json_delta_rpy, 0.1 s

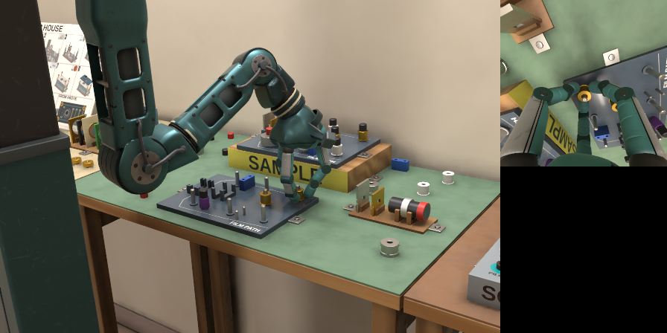R 369 -45 30, 0 0 -100, -82 57 0, 20, tips 0 -16 153, 16 9 153, -18 10 152. Base. Camera -326 -869 480, 54 76 -35, 80 -60 -6

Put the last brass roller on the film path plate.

{"arm": {"position": {"x": 1.4, "y": -0.5, "z": 6.1}, "grip": 0.16, "thumb": {"thumb_x": 0.0, "thumb_y": -1.3, "thumb_z": -0.8}}}
